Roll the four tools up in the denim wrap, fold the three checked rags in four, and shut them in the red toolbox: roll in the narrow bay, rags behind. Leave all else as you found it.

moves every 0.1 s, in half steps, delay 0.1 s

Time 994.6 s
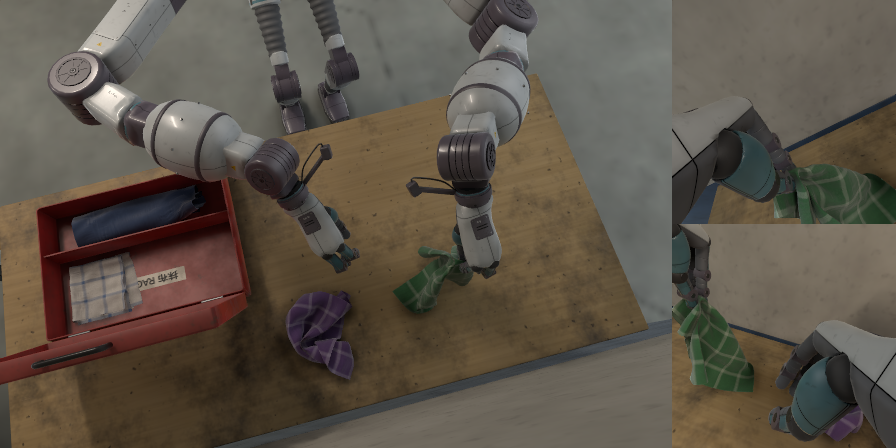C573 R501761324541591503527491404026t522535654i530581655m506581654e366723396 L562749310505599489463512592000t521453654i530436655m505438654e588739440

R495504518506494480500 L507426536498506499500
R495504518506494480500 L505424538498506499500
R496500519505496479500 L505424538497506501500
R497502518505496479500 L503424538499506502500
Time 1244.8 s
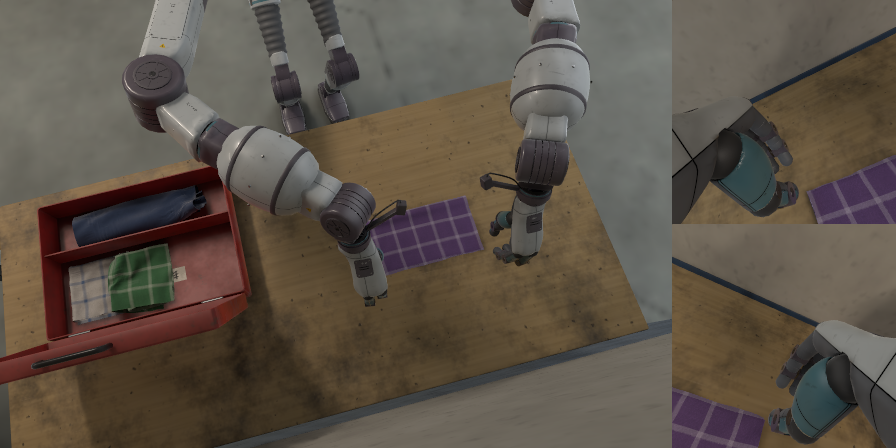C573 R516774310510598517511516402032t521532653i530584655m506585655e408713387 L587775328484598511470484594022t522463653i530420654m506421654e608725458

R520484524491528506500t500489500i500511500m500511500e527462507 L539476532487500498500
R526494523495532507500t500488500i500511500m500511500 L540482530489500498500
R526494523494534508500t500489500i500510500m500510500 L541484533491500499500
R525488524494534508500 L541478533491500499500
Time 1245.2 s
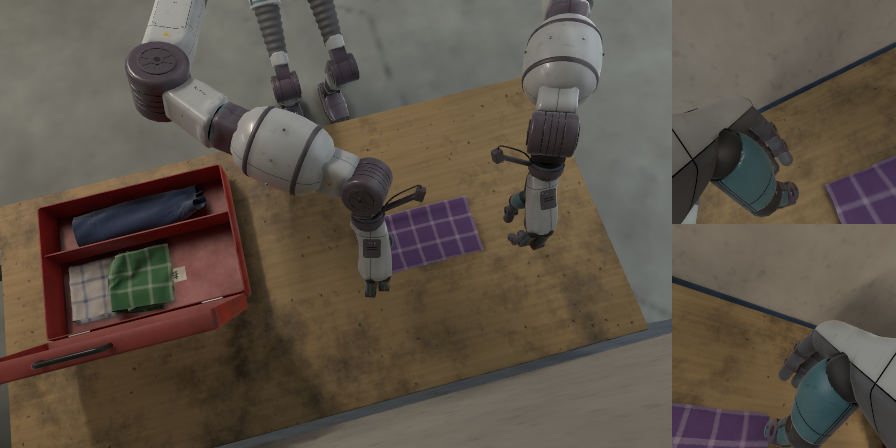C573 R520772314508599510491511401059t521518653i530598655m506598655e412706388 L594770334486599502470494595022t522463653i530420654m506421654e616724469

R523488526494534508500 L541478536491500499500e529496549
R525490527497534508500 L541478533489500498500e528492551
R526490525496532509500 L541480533489500498500
R526496525496532509500 L542486534491500499500
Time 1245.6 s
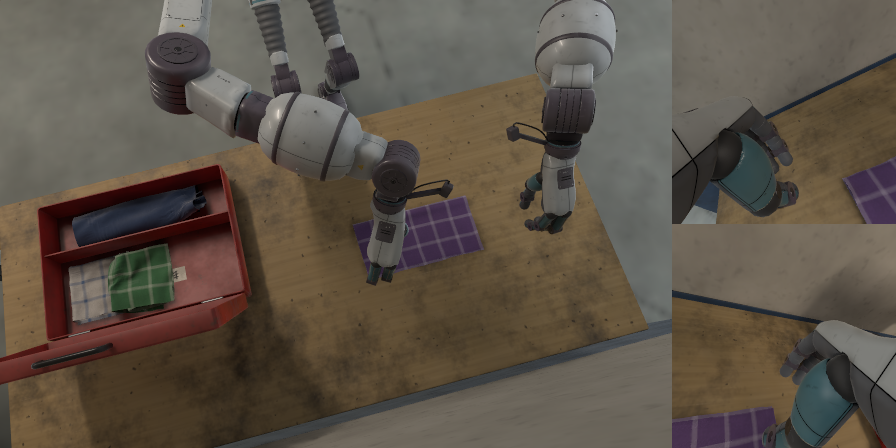C573 R524769319505600504467506406069t521513653i530603655m506603655e423702389 L603765341488599494470502595022t522463653i530420654m506421654e623723480

R526496525494534508500 L542482531491500499500
R525500524495534507500 L537484531491500499500
R525506524498534506500 L536486529494500498500
R526514523499534504500e564506513 L533488526496500499500
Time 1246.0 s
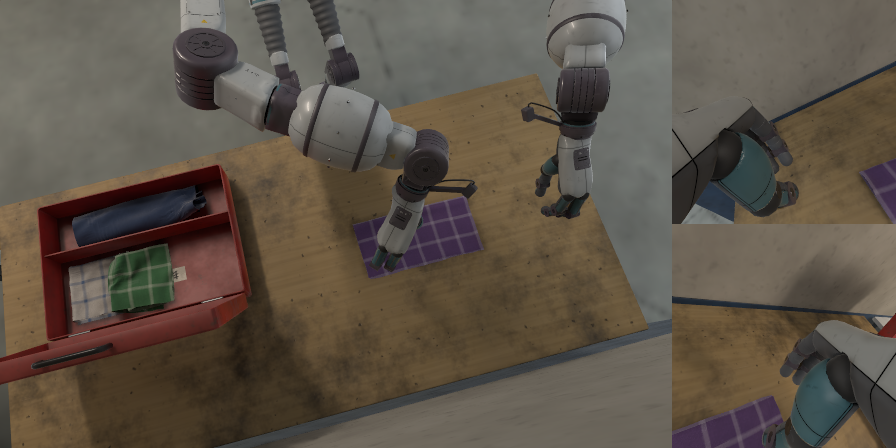C573 R529769324501600500445501416069t521513653i530603655m506603655e435701391 L611762347489599488470508595022t522463653i530420654m506421654e628724490

R528520522501534503500 L533490523
R528524522499534502500 L533492523497500501500e511498530
R526524523499534502500 L531492522e510494528
R525526524501534503500 L530492523498500499500
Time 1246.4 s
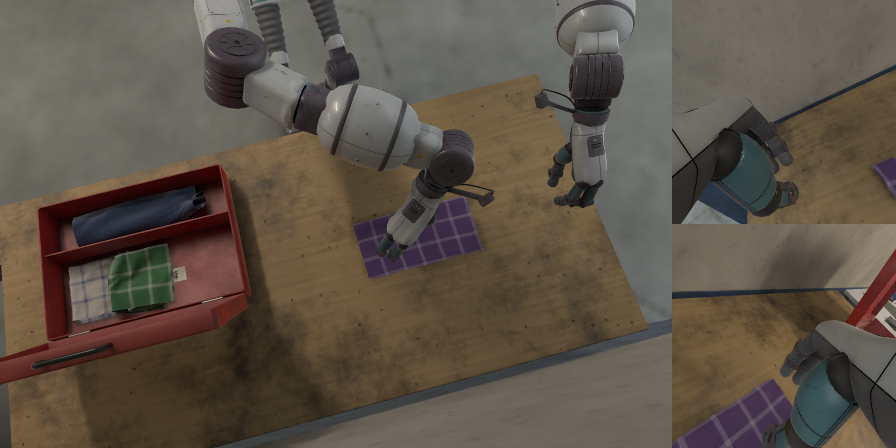C573 R534773329500600500426500432069t521513653i530603655m506603655e448703393 L618760352489598486470510595022t522463653i530420654m506421654e630724496

R526524523501534503500 L528492522498500499500
R527526524499534502500 L531492522497500498500
R527524521499534502500 L534492521
R527524521500534500500e554552513 L531492522
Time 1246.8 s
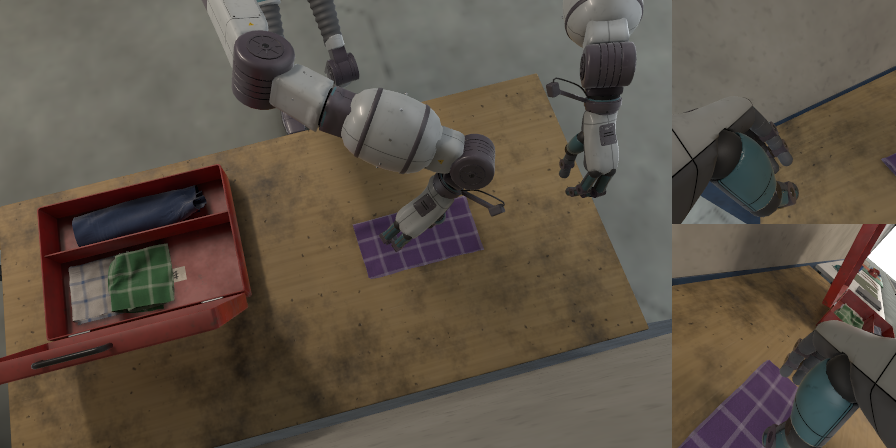C573 R539778334499600499412499452069t521513653i530603655m506603655e460710396 L624758356491598484470512595022t521463653i530420654m506421654e632724502

R522524520502532501500e551556514 L527494521498500499500
R517522517501526503500e546546515 L524496519
R514514512499518502500 L516496511
R509508508499512502500 L512498508
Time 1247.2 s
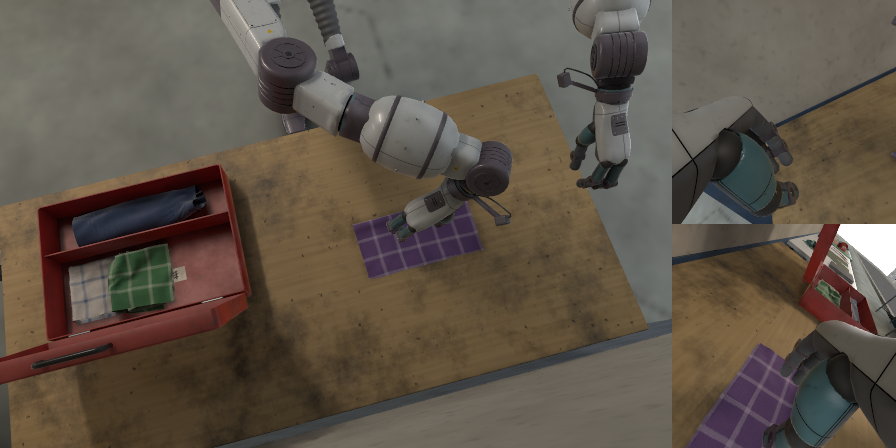C573 R544782338498600500404498473069t521513653i530603655m506603655e472720399 L630757360491598483470514594022t522463653i530420654m506421654e634725508

R505504503500506500500
hold
L500500500499500502500
hold
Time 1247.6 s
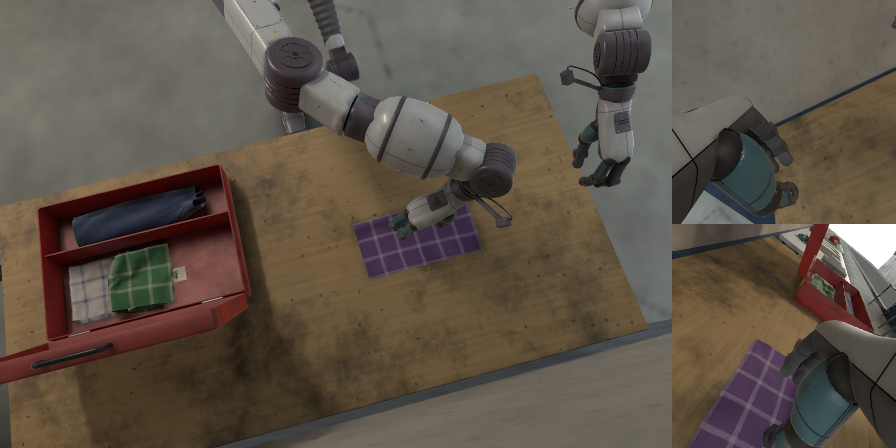C573 R545783338498600500403498475069t521513653i530603655m506603655e474721400 L630757361491598483470514594022t522463653i530420654m506421654e634725508

hold
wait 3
R498500499
R499502497 L499502497
R499502497
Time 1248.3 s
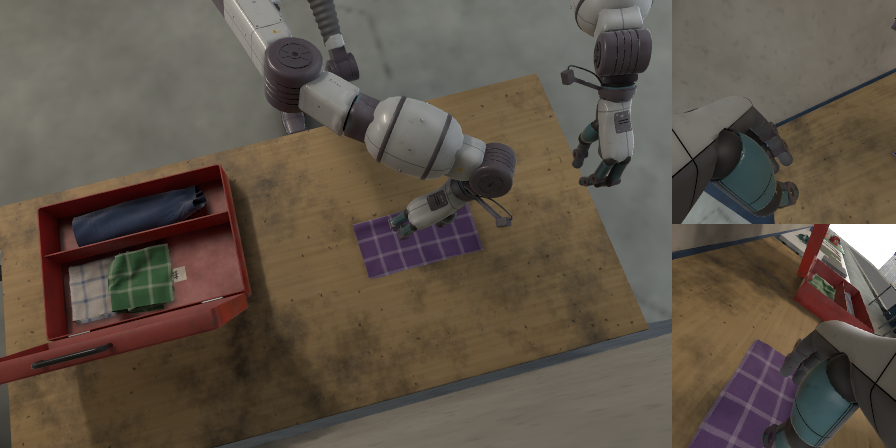C573 R545783338498600500403498475069t521513653i530603655m506603655e473721400 L630757361490598483470514594022t522463653i530420654m506421654e634725508

hold
hold
hold
R500504500
R500512500
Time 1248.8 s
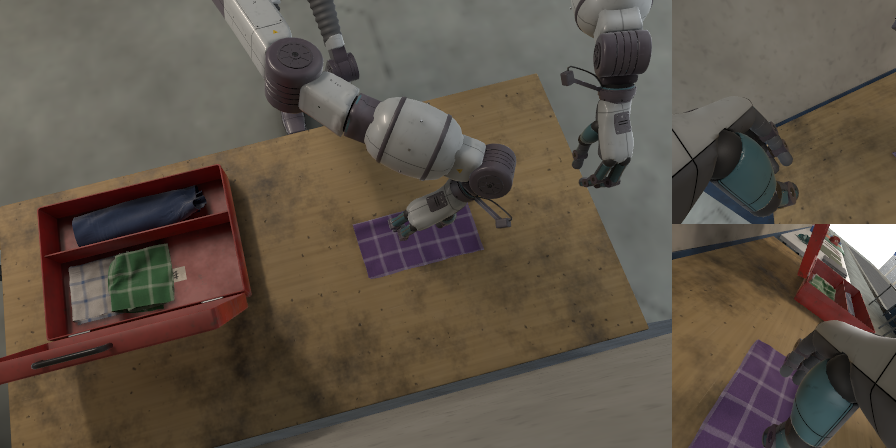C573 R545783338498600500403498475069t521513653i530603655m506603655e474721400 L630757361490598483470514594022t522463653i530420654m506421654e634725508

R500524500
R500532500 L500500500
R500540500
R500546500
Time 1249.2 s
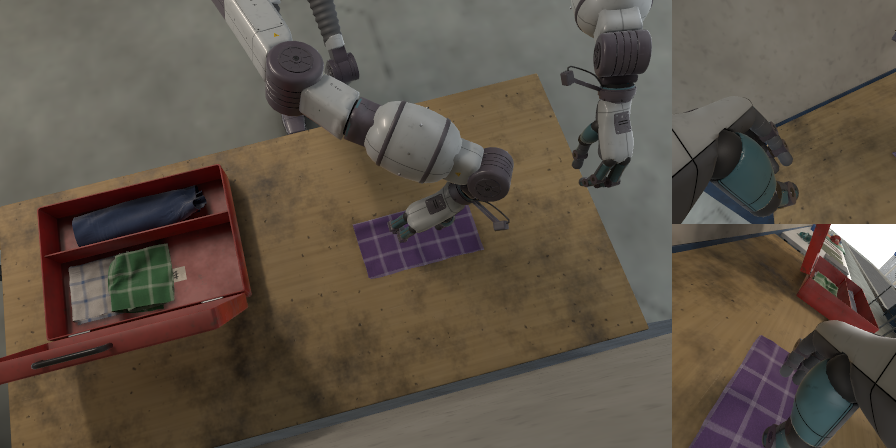C573 R545788338498600500403498475069t521513653i530603655m506603655e474724400 L630757361490598483470514594022t522463653i530420654m506421654e634725508

R500546500
R500538500
R499528502
R499518502e495520497
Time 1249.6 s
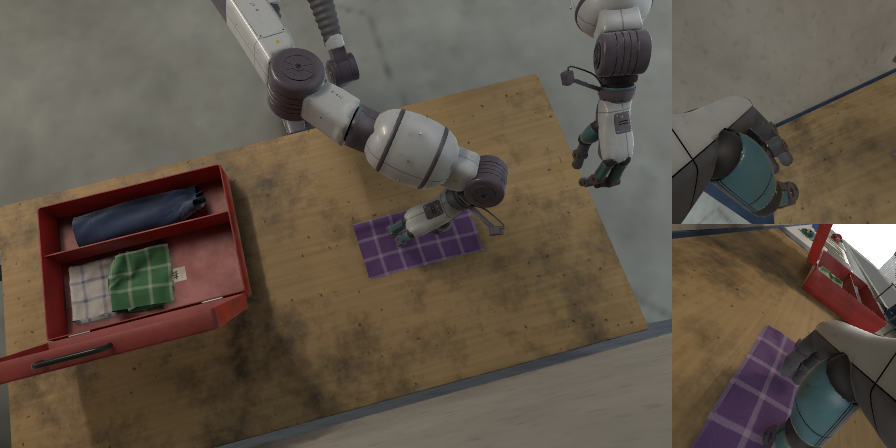C573 R545797338498600500403498475069t521513653i530603655m506603655e474729400 L630757361490598483470514594022t522463653i530420654m506421654e634725508

Re497514498
hold
hold
R500502500
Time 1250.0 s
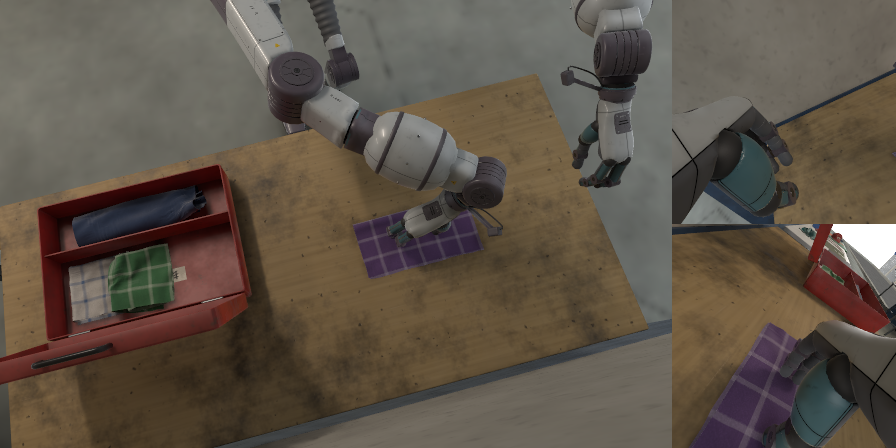C573 R545798338498600500403498475069t521513653i530603655m506603655e473732399 L630757361490598483470514594022t522463653i530420654m506421654e634725508

hold
hold
hold
R500502500
R500504500498500499500
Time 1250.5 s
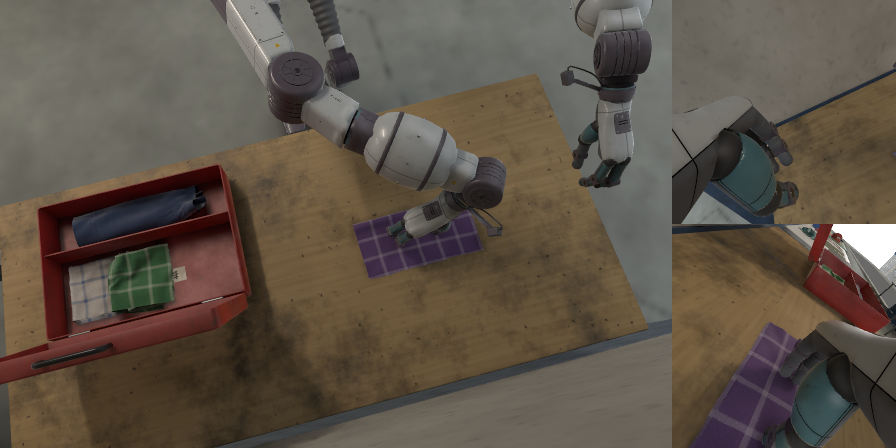C573 R545798338498600500403498475069t521513653i530603655m506603655e473732399 L630757361490598483470514594022t522463653i530420654m506421654e634725508

R500508500
R501508498
R501508498
R500500500
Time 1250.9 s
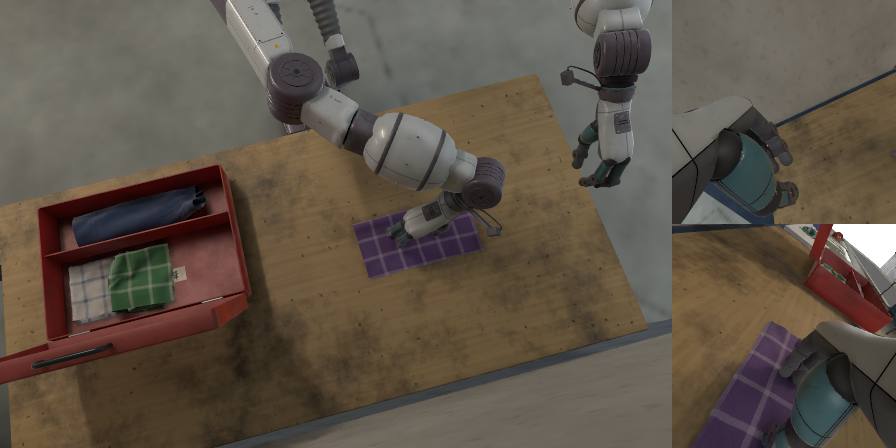C573 R545799338499600499403499475070t521513653i530603655m506603655e473732399 L630757361490598483470514594022t522463653i530420654m506421654e634725508

hold
hold
hold
hold
hold
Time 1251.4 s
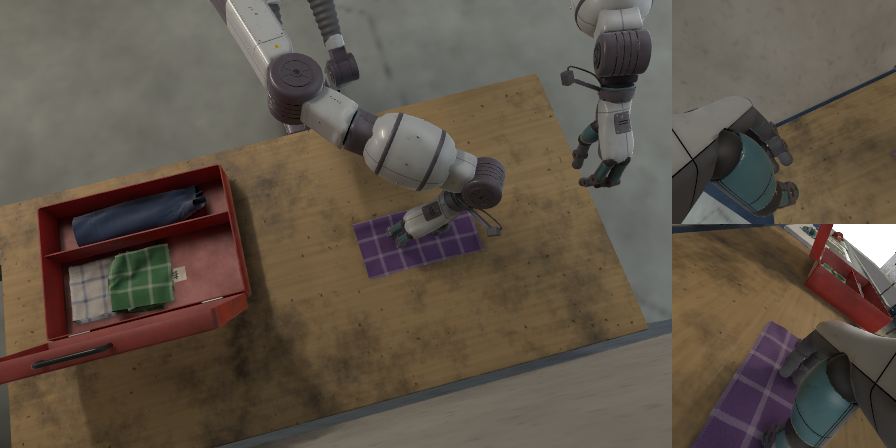C573 R545799338499600499403499475070t521513653i530603655m506603655e473732399 L630757361490598483470514594022t522463653i530420654m506421654e634725508

hold
R500504500
R500506500
R500508500
hold
Rm500501500
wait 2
Ri500501500
Rt501500501
hold
Rt500502500i500499500m500499500
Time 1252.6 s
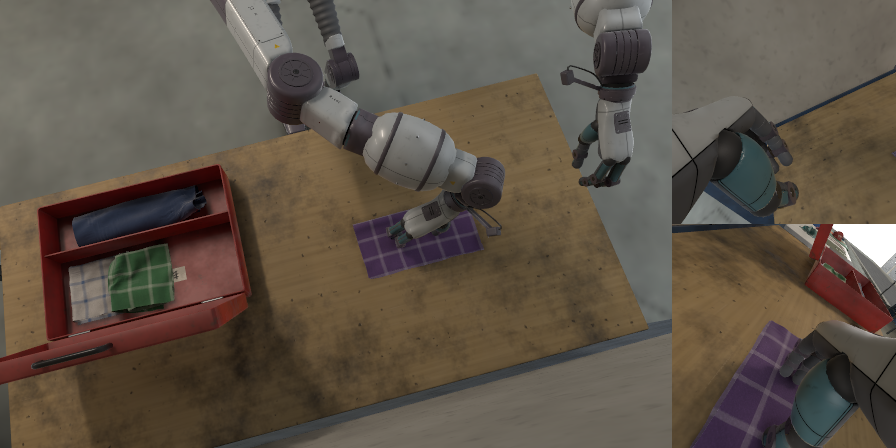C573 R545799338499600499403499475070t521513653i530603655m506603654e473733399 L630757361490598483470514594022t522463653i530420654m506421654e634725508

Rt500504500i500495500m500495500
hold
Rt500505500i500495500m500495500
Ri500495500m500495500
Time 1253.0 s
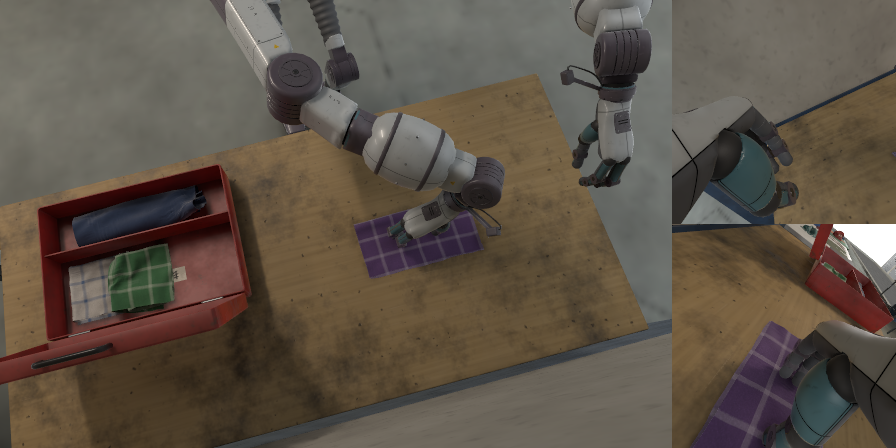C573 R545799338499600499403499475065t521514653i530600655m506599654e473733399 L630757361490598483470514594022t522463653i530420654m506421654e634725508

Ri500495500m500495500
Rt500505500i500495500m500495500
R500506500i500495500m500495500
Rt500505500i500495500m500495500
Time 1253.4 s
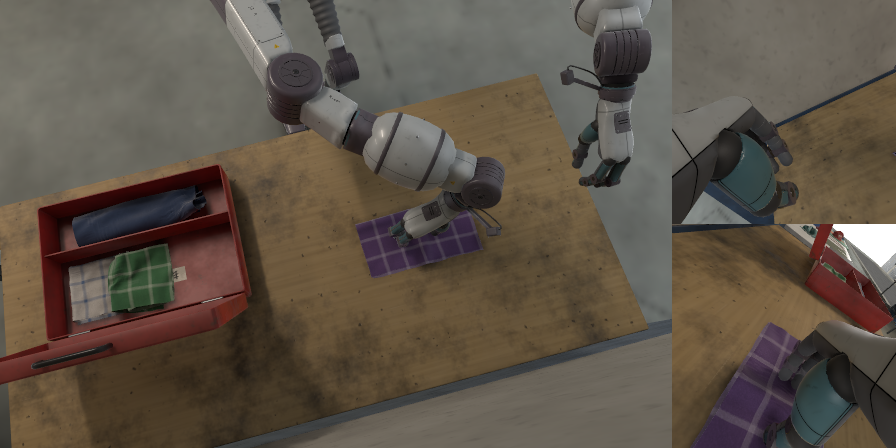C573 R545799338499600499403499475058t521516653i530596655m506593654e473733399 L630757361490598483470514594022t522463653i530420654m506421654e634725508

R500508500t500505500i500495500m500495500
Rt501505500i500495500m500495500
Rt501506500i500495500m500495500
Ri500495500m500495500
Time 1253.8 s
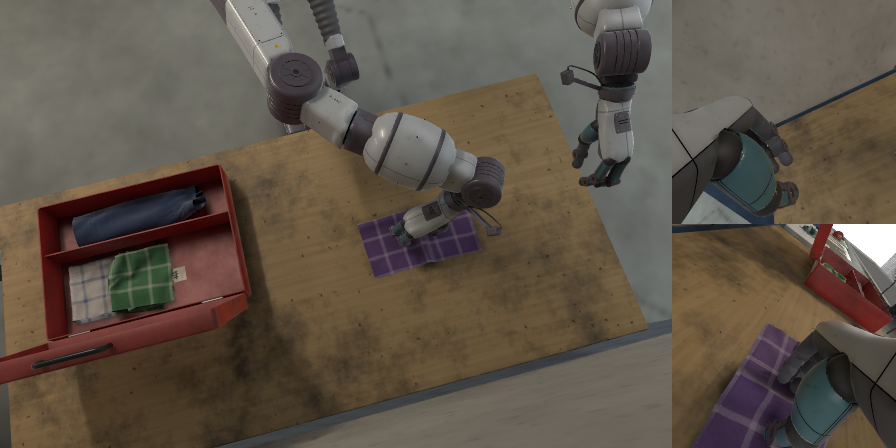C573 R545799338499600499403499475050t521519653i530591655m506587654e473733399 L630757361490598483470514594022t522463653i530420654m506421654e634725508

Rt500506500i500495500m500495500
Rt500506500i500494500m500495500
Rt500506500i500494500m500495500
Rt500507500i500494500m500495500
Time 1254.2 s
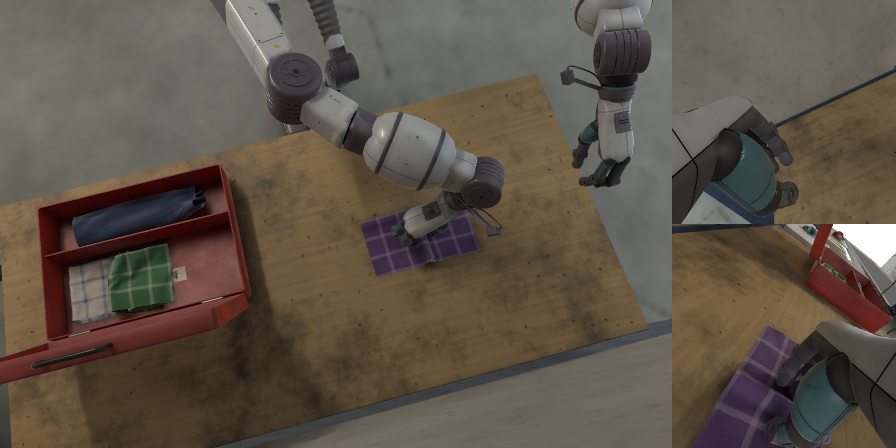C573 R545799338499600499403499475040t521523654i530585655m506581655e473733399 L630757361490598483470514594022t522463653i530420654m506421654e634725508

Rt500507500i500494500m500495500
Rt500507500i500494500m500495500
R498508499t501508500i500494500m500495500
Rt501508500i500493500m500495500
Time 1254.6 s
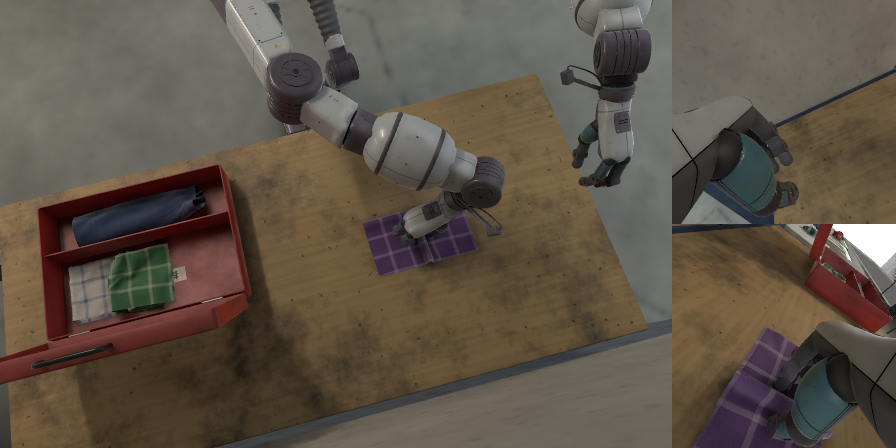C573 R545799338499600499403499475027t521529654i530578655m506574655e473733399 L630757361490598483470514594022t522463653i530420654m506421654e634725508

Rt500508500i500493500m500495500
R500508500t500508499i500493499m500495499
Rt500509499i500493499m500494500
Rt500508499i500493499m500495500
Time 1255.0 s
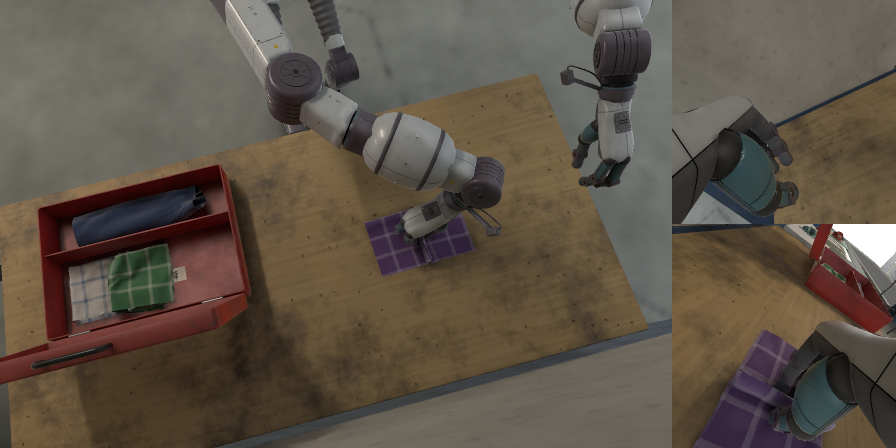C573 R545799338499600499403499475014t521536654i530571655m506569654e473732399 L630757361490598483470514594022t522463653i530420654m506421654e634725508

Rt500507500i500495500m500495500
Rt500506500i500495500m500495500
Rt500507500i500495500m500495500
Rt500509499i500495499
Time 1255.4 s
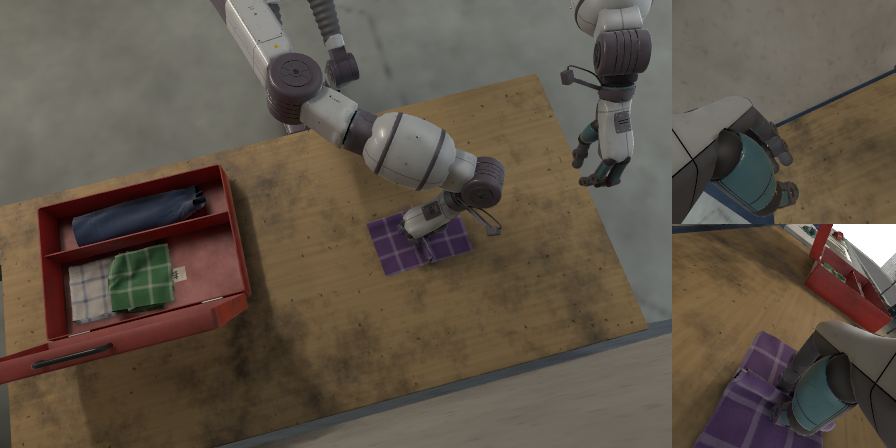C573 R545799338499600499403499475003t521540654i530565655m506563655e473732399 L630757361490598483470514594022t522463653i530420654m506421654e634725508

Rt501509498m500497499
Rt502522493i499487495m501492496
Rt504533487i499480491m501489494
Rt504538485i498477490m501487493
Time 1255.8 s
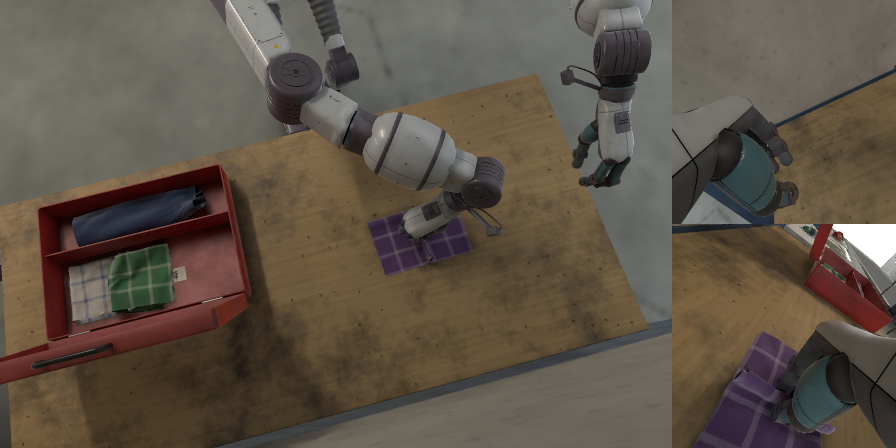C573 R545799338499600499403499475001t521542654i530563655m506563655e473732399 L630757361490598483470514594022t522463653i530420654m506421654e634725508

Ri500477490
hold
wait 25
R501502498
hold
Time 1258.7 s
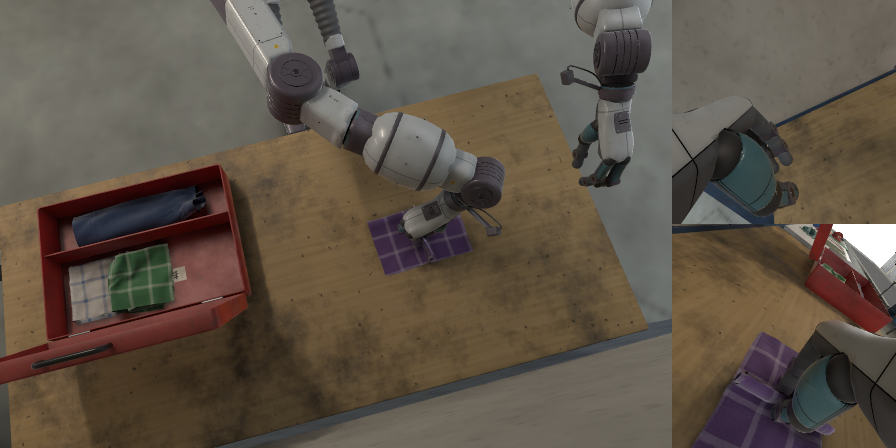C573 R545799338499600499403499475000t521542654i530562655m505562655e473732399 L630757361490598483470514594022t522463653i530420654m506421654e634725508

R500498500
R500492500
R500486500
R500482500
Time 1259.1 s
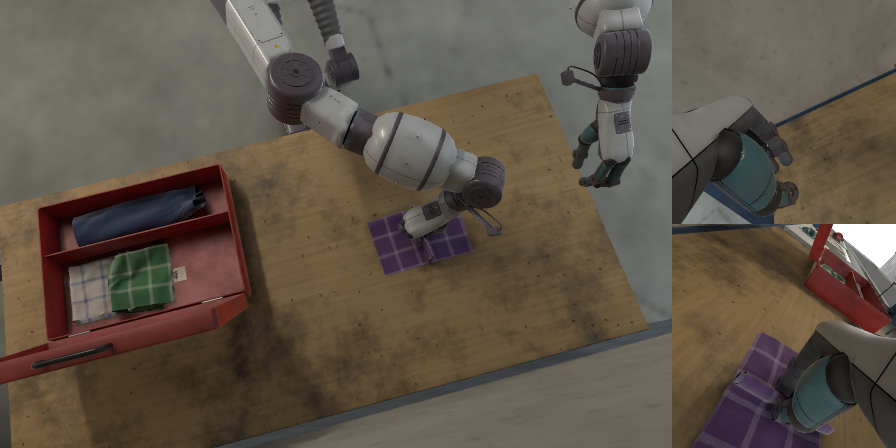C573 R545798338499600499403499475000t521542654i530562655m505563655e473732399 L630757361490598483470514594022t522463653i530420654m506421654e634725508

R500480500
R500480500
R502478501
R500474500
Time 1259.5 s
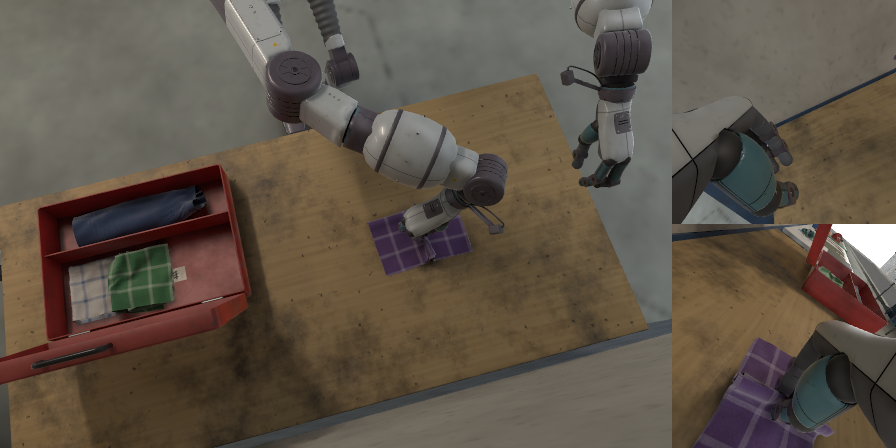C573 R545795338499600499403499475000t521542654i530561655m505563655e473730399 L630757361490598483470514594022t522463653i530420654m506421654e634725508

R500468500
R499462502e497472501
R501460503e498464503
R499458502501500498500e496462502
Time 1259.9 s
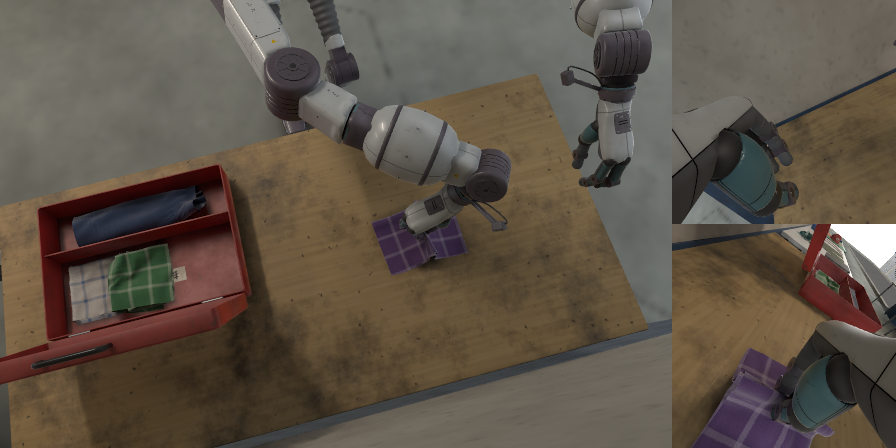C573 R545788338499600499403499475000t521542654i530561655m505563655e472726399 L630757361490598483470514594022t522463653i530420654m506421654e634725508

R499458502e496466502
R499456502e495466504
R501456503501500498500e499464504
R499456502e499464504
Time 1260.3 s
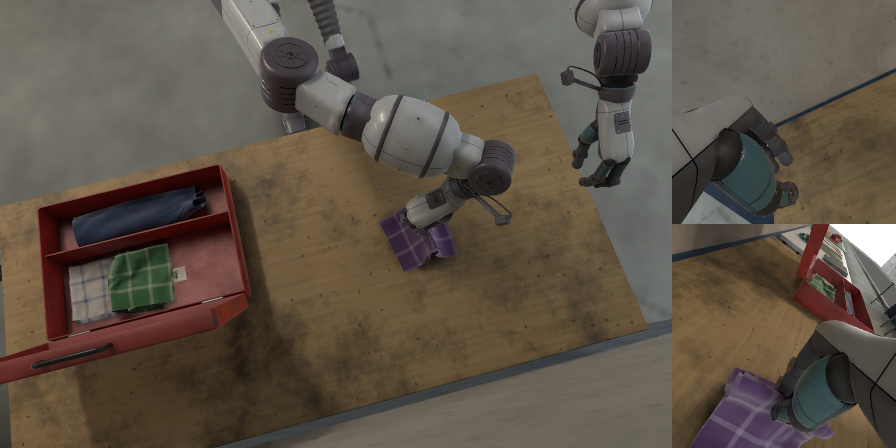C573 R544780338500600500403499475000t521542654i530561655m505563655e472719399 L630757361490598483470514594022t522463653i530420654m506421654e634725508

R499456502e500464507
R499458502e500464507 Le499498502
R499456502501500498500e500464507 Le500496500
R501460503e498468506 Le502500501
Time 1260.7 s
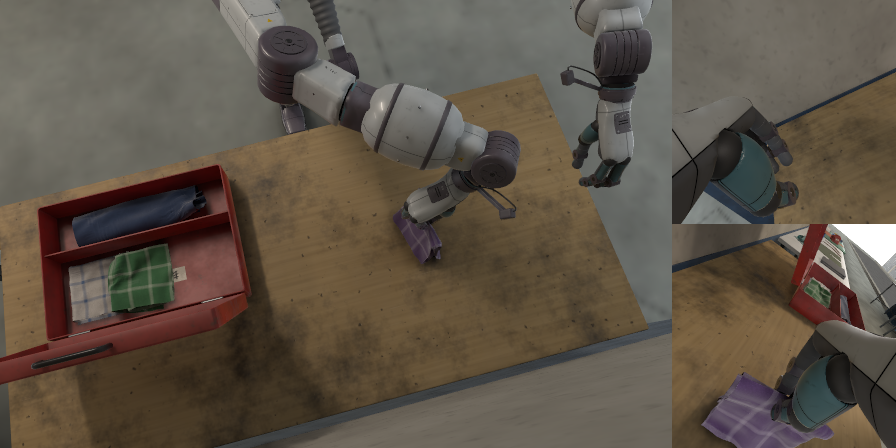C573 R544771339500600500403500475000t521542654i530561655m505563655e472711401 L630757361490598483470514594022t522463653i530420654m506421654e634725508

R499460502e500472507
R499466502e502474508
R499476502e500480507
R500486500
